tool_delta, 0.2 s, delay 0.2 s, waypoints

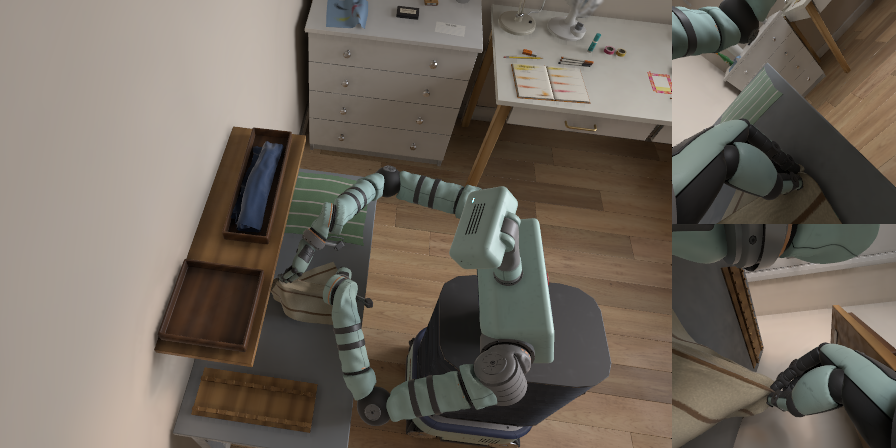R -94 1182 617, -65 75 -11, -19 -30 -93, 0, tips 14 36 105, 18 47 105, 4 43 107. L 71 1298 643, -1 100 2, -6 2 -100, 0, tips 13 -29 105, 18 -41 105, 4 -43 106. Base. Camera 2111, 3 83 55, 100 -4 0

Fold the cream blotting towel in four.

R500500500t499513495i499493498m499493496 L507502490500500500499t502482494i499508497m500506497 B499501500
